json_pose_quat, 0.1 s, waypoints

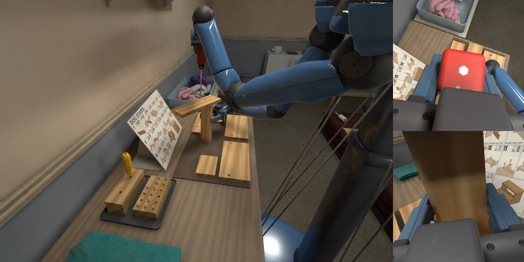R 538 -254 159, 44 90 0, 90 -44 0, 72. L 575 -254 517, 26 -73 -63, -94 -33 -1, 46. Base. Camera 254 707 681, 29 -80 -52, -94 -34 0
{"right": {"position": [0.538, -0.254, 0.159], "rotation": [0.375, -0.599, -0.375, -0.600], "gripper": 0.072}, "left": {"position": [0.575, -0.254, 0.517], "rotation": [0.247, 0.735, -0.523, 0.354], "gripper": 0.046}, "base": [0.000, 0.000, 0.000]}

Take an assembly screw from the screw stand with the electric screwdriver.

{"right": {"position": [0.539, -0.255, 0.157], "rotation": [0.373, -0.602, -0.375, -0.598], "gripper": 0.062}, "left": {"position": [0.562, -0.267, 0.503], "rotation": [0.256, 0.728, -0.539, 0.339], "gripper": 0.036}}
